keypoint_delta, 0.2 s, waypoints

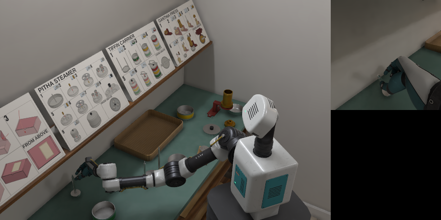R -440 1325 1347, -77 63 -11, -14 0 99, 11, tips 15 28 124, 16 65 125, 6 43 74, -10 40 66, -21 39 59. Base. Camera 1457, 0 57 82, 100 0 0

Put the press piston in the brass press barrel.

R488510499501499495500499504t499498500i499502500m500500501r500500501l500500501 B500500500
